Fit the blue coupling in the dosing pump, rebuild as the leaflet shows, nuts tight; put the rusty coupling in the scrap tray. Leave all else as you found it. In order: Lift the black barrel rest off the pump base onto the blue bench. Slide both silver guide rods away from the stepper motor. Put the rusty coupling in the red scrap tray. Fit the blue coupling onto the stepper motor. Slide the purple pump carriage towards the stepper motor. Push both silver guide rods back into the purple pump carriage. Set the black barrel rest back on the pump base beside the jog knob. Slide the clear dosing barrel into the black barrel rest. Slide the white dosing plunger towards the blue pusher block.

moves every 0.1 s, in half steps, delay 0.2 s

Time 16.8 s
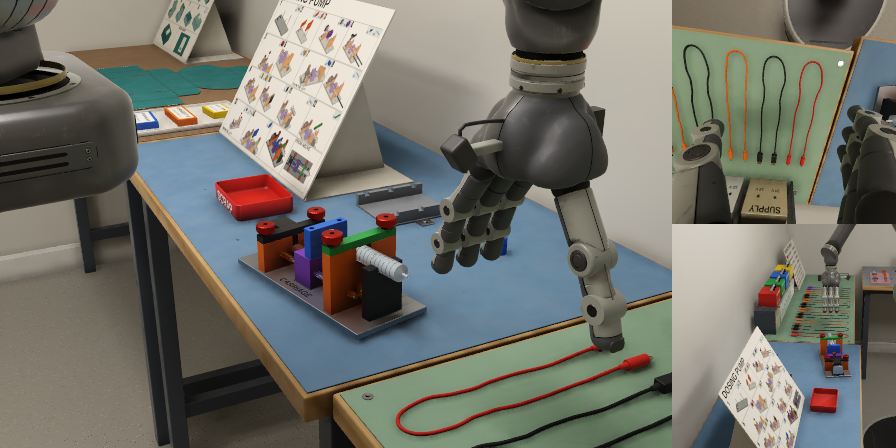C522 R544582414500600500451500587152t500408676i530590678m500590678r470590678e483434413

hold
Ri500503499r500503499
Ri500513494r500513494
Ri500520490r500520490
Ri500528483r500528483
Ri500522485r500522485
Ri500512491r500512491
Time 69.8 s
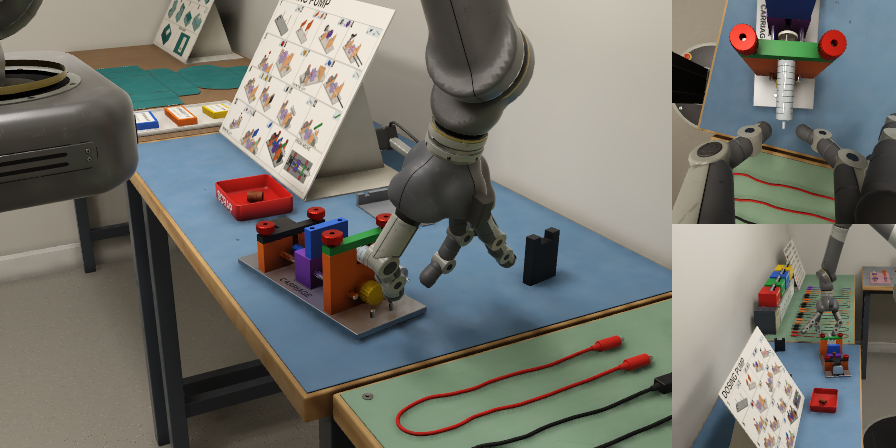C522 R523602458482595525580499560031t500472676i530625657m500526678r470621660e495446446

hold
R495500504t500504500m500495500r500503497
R493500509t500505500
R492500512t500505500m500495500
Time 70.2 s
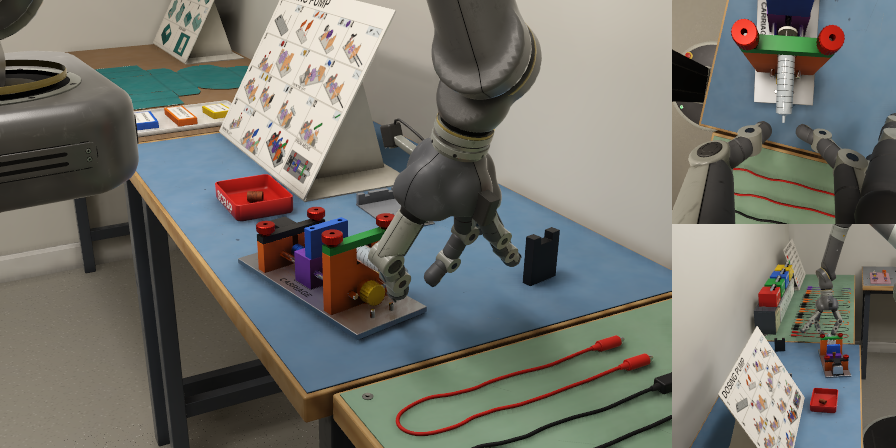C522 R523602458481595525580500560031t500472676i530625657m500526678r470621660e495446446

R492500512t500505500m500495500
R490500512t500501500m500498500
R487500516t500504499i500499501m500494498r500503498
R484498521498500501500t500503500i500500499m500498500r500504496
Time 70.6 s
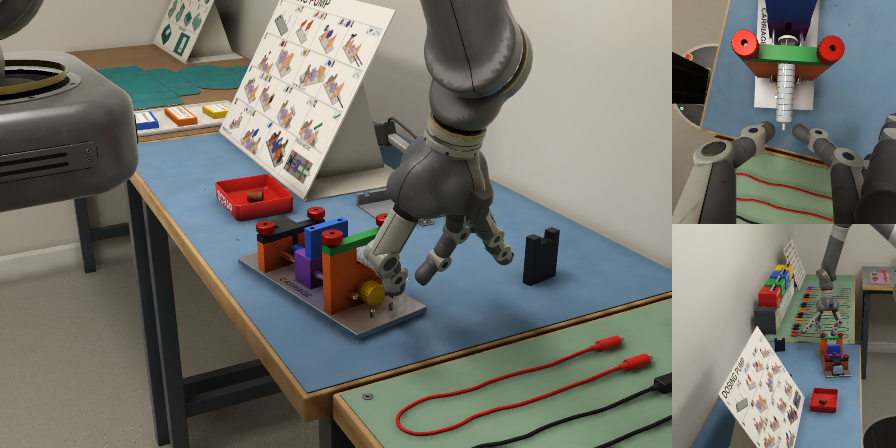C522 R521602461481595525580500560019t500477676i530625657m500520678r470621661e494446447

R482496526t500503499i500499500m500496499r500503497
R480498527t500505498i500497502m500492497r500497502e487494518
R479498525t500503499i500496503m500494498r500492506e489494515
R486498518i500497502m500497499e491496510
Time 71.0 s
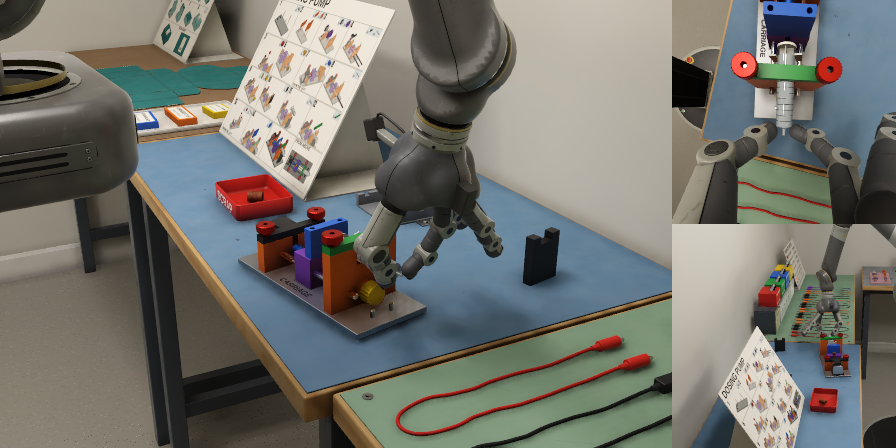C522 R517601466481595524580501560013t500480675i530620661m500516677r470623658e491444450

R490498514i500499501r500492506e494498507
R495500508m500501501r500494504e497498503
Ri500504497r500495504e500498500
Rr500496503
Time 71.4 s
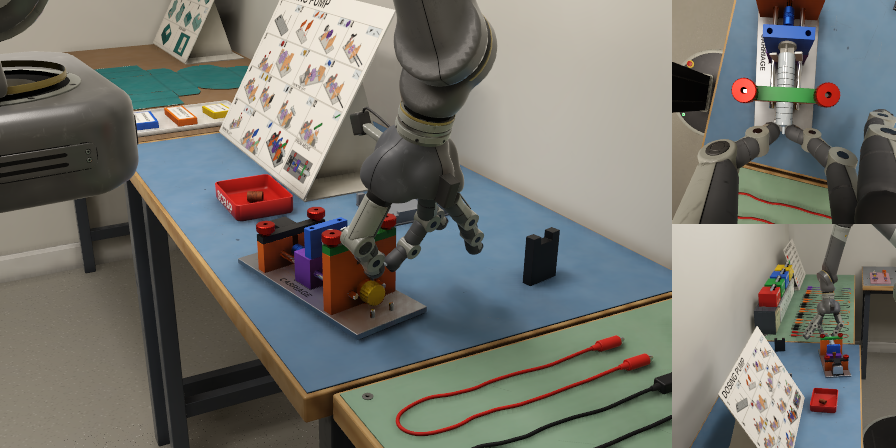C522 R515601469481595524580501560006t500482675i530612667m500512676r470614665e490444452

Ri500502498r500498502
R501496497i500503498
R508480493t500492502i500505496m500509502r500504497
R518464491499502498500t500476502i500505496m500526502r500510492
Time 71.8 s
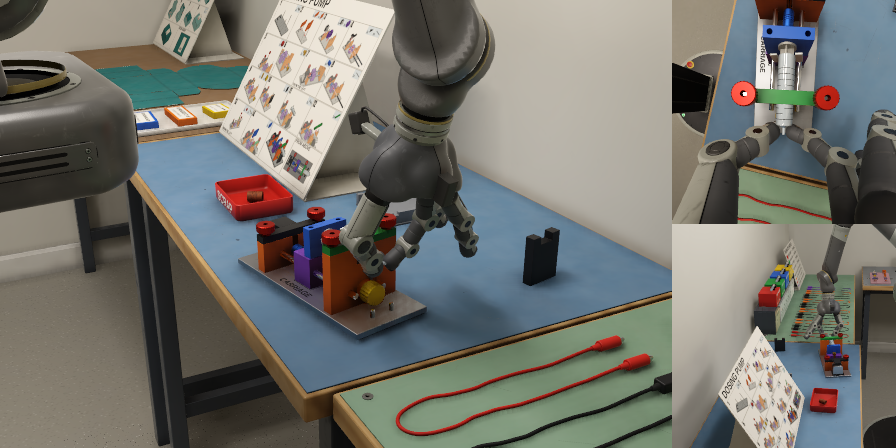C522 R514601469481595524580501560007t500482675i530613667m500513676r470610668e490443452

R543468507496500495500t500467501i500505496m500536501r500514489
R569484530492500495500t500471500i500505496m500530500
R582500546489500493500i500505496m500517499
R586508551488500492500i500505496e503536565
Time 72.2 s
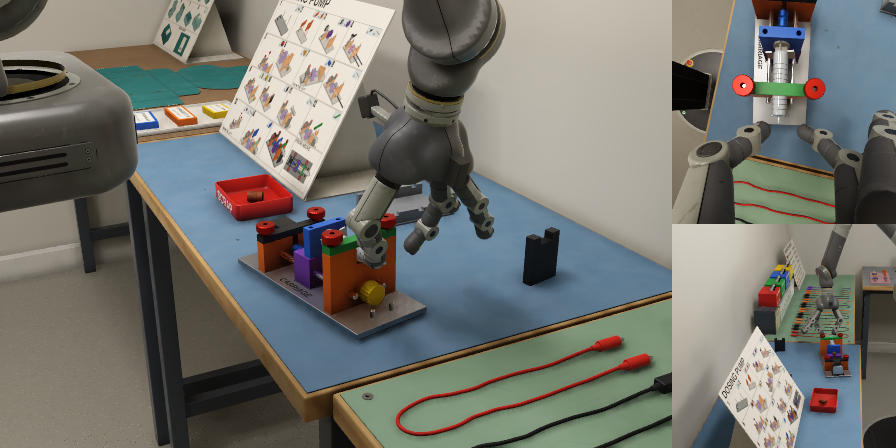C522 R519595469483596523580499560046t500465677i530615665m500534679r470619662e487441452

R586508551488500490500i500505495e504540567
R584506554488500490500i500505496
R584508552488500490500i500505496
R584508552488498490500
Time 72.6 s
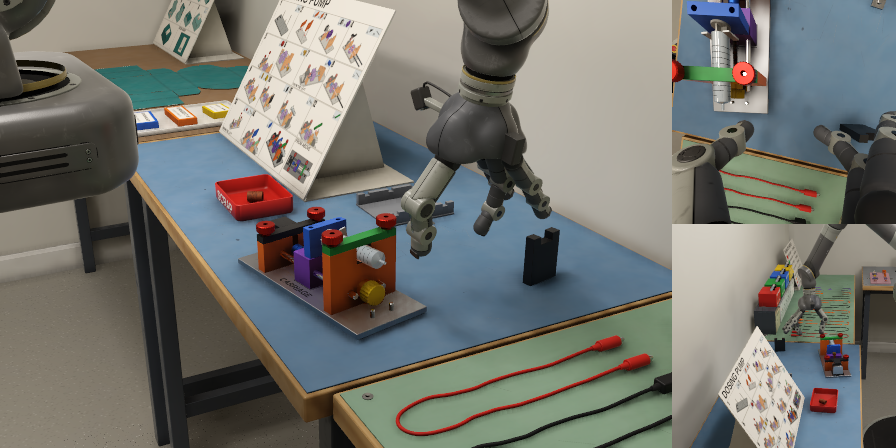C522 R541596481489598513580501560080t500447676i530621661m500551678r470624657e488451468

R584508552489500489500i500503497
R581508551489500489500
R567506541490500491500
R549504528493500492500
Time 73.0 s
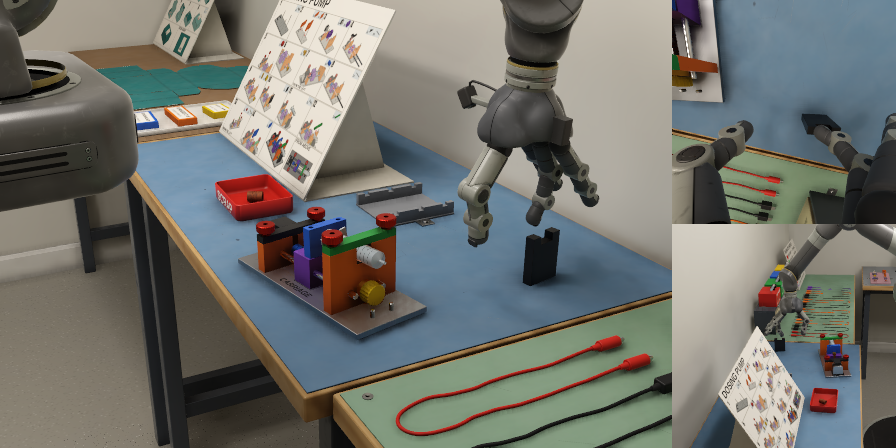C522 R559598492495600504580501560081t500447676i530625657m500551678r470624657e491464479

R525502516
hold
hold
hold
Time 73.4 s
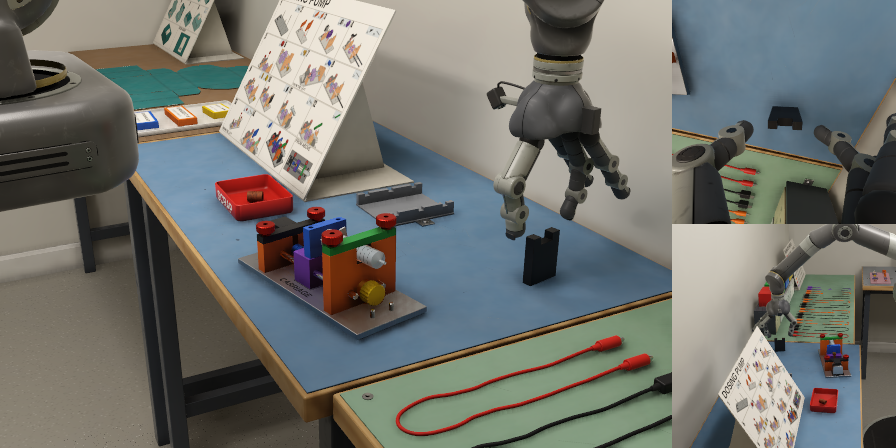C522 R568599498499600499580501560081t500447676i530625657m500551678r470624657e492469482

R502516499t500504500m500496500
R504532499501498497500t500512500m500488500
R503536497m500488500
R502526499t500512500m500488500e505518507
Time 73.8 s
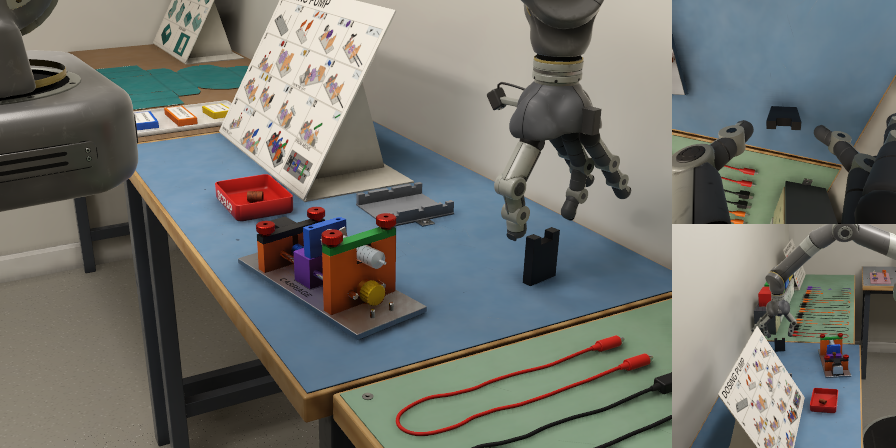C522 R568601498500600500580500560078t500448676i530625657m500549678r470624657e493471482

R500514500500500500500t500501500m500499500
Rt500505499i500498502m500494499r500498502
R500500500t500504500i500500501m500497500r500501500
Rt500505500m500495500
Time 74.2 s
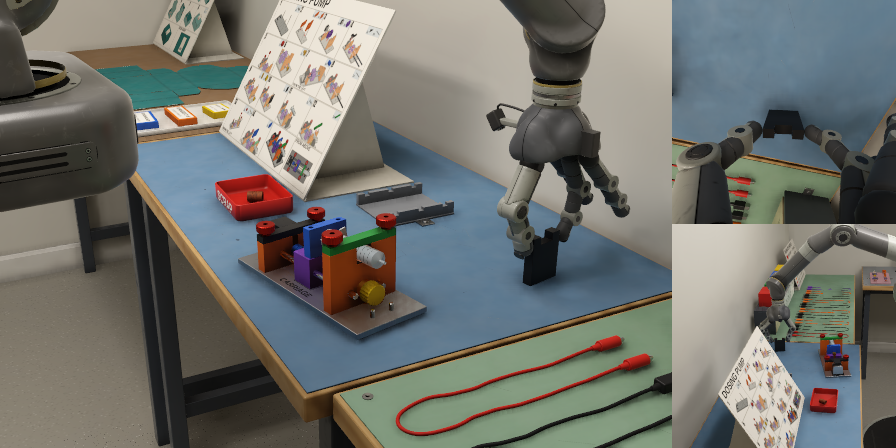C522 R569606498500600500579500561056t500459676i530625657m500538678r470624657e494474483

Rt500505500
Rt500503499m500495499r500499501
Rt500507498i500497503m500488497r500496503
Rt500510497i500493506m500482495r500492507
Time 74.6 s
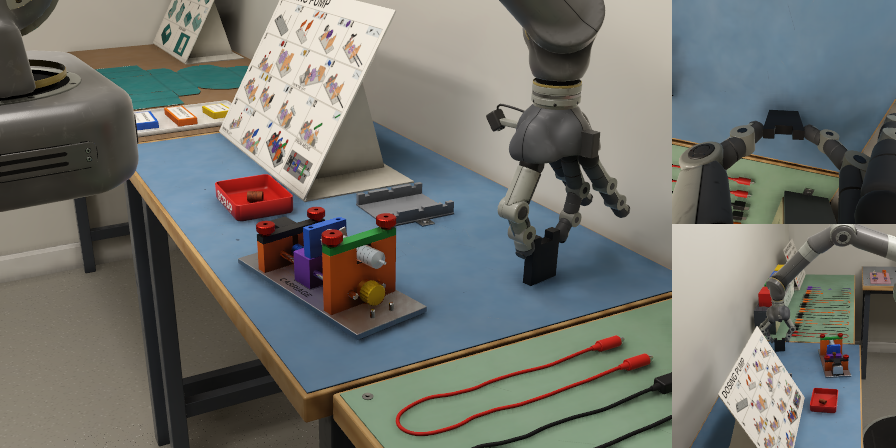C522 R569606498500600500580500561050t500462676i530624658m500535678r470624657e494474483

Ri500490508r500492506
Rt500512498i500491507m500482496r500492506
Ri500492506r500491506
Ri500493505r500496503
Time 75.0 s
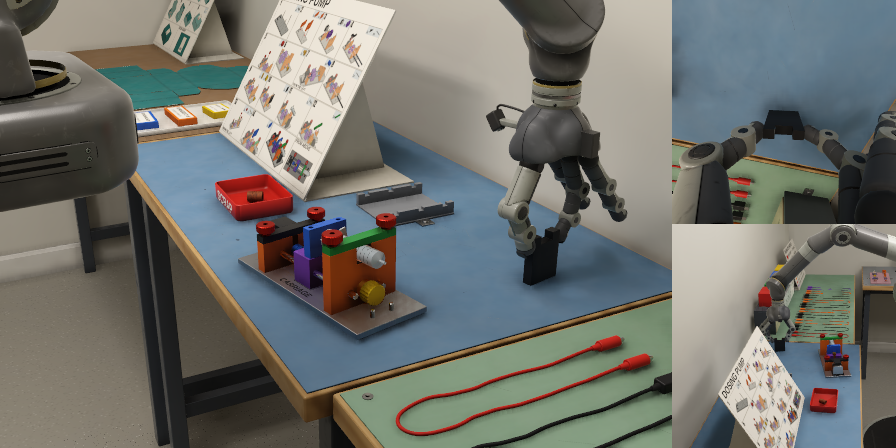C522 R569606498500600500579500561047t500463675i530616665m500533677r470616665e494474483

hold
hold
R488484492501500502500
R473470480503500503500
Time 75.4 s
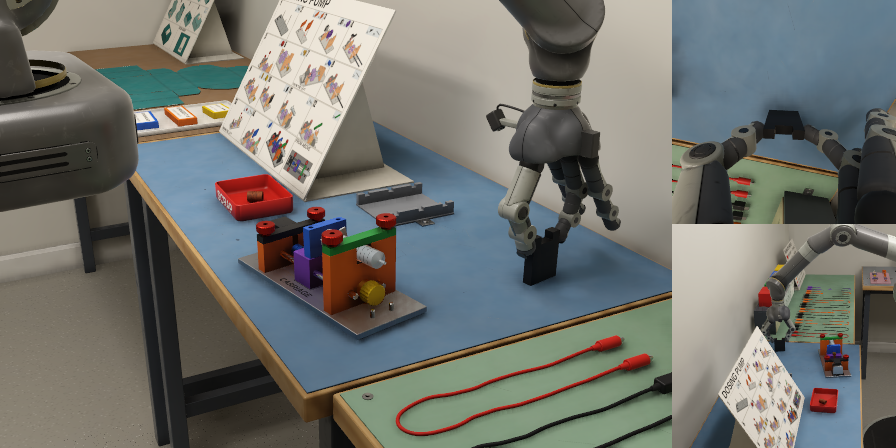C522 R569606498500600500579500561047t500464676i530608670m500533678r470608671e494474483

R450474463508500505500
R429488448510500509500
R421494442512500508500
R418494441512500508500
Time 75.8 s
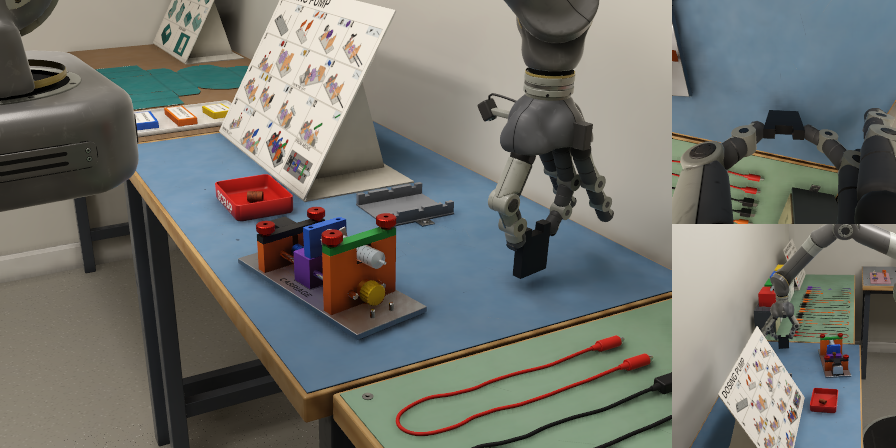C522 R563602493498600503579499561047t500464676i530608670m500534678r470609670e492466479

R418494441511500511500e495452448
R420494440511500511500e497460448
R421494442511502511500
R418494441511502511500
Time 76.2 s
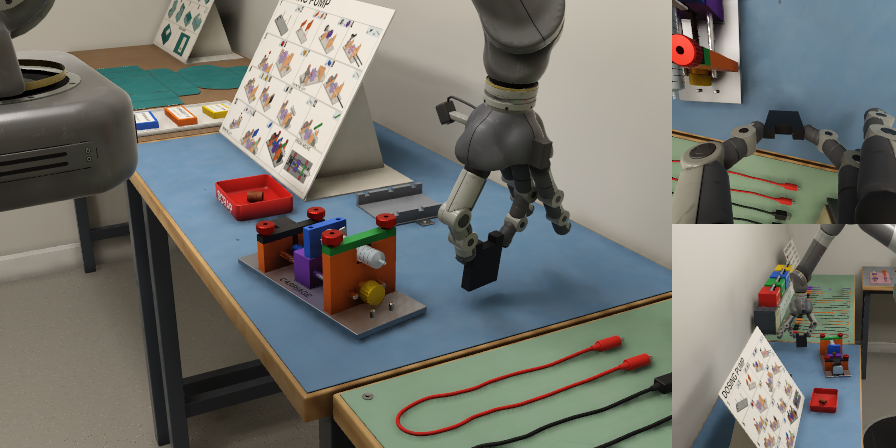C522 R545600480492599512579499561047t500464676i530608670m500534678r470609670e491453467

R421494442511500511500
R425496449511500511500
R442502477507500508500
R461506504
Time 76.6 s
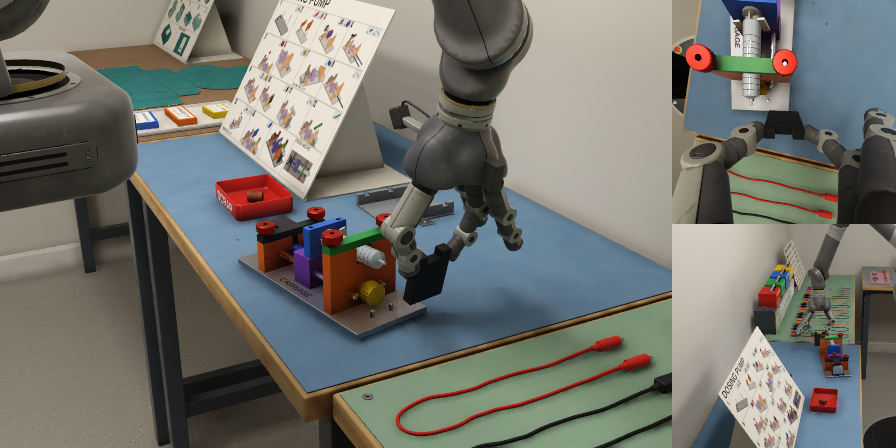C522 R524599466485597521580499560047t500464676i530608670m500534678r470609670e490443450

R482506513501500502500
hold
hold
hold
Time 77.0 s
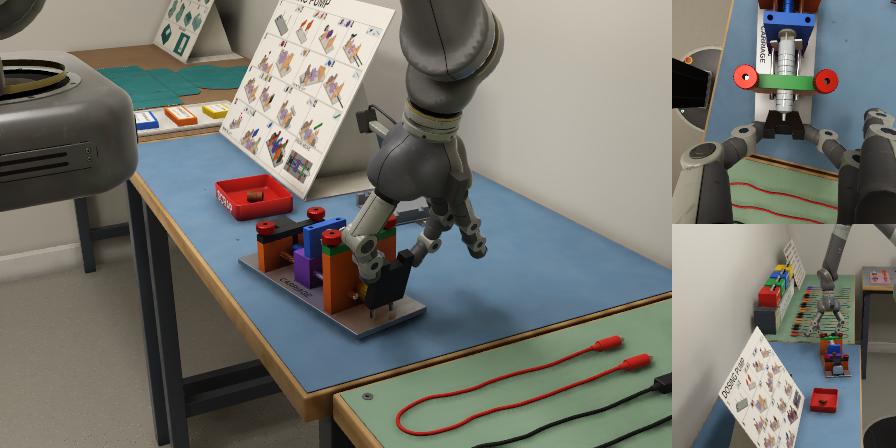C522 R517600466483596524580499560047t500464676i530608671m500534678r470609670e490443449

R500502500503500501500
R499506498
R501508497503500501500
R500508500503500501500
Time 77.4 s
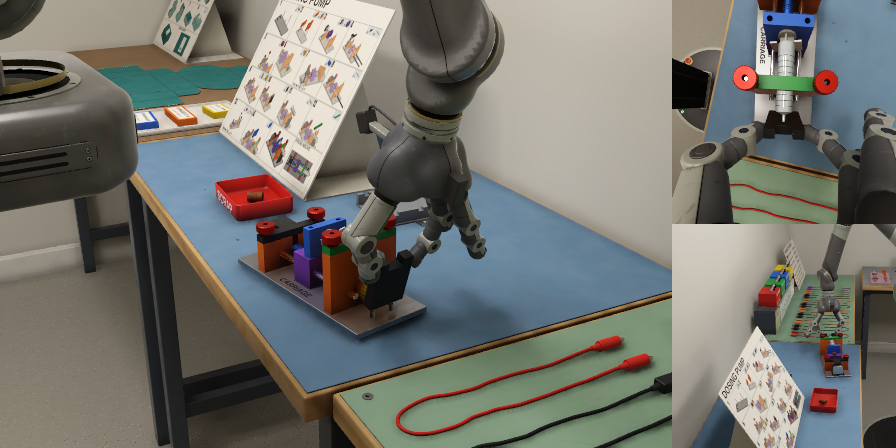C522 R517600466482595524580499560047t500464676i530608671m500534678r470609670e491443449

R500508500
R499508498
R500506500
R500502500
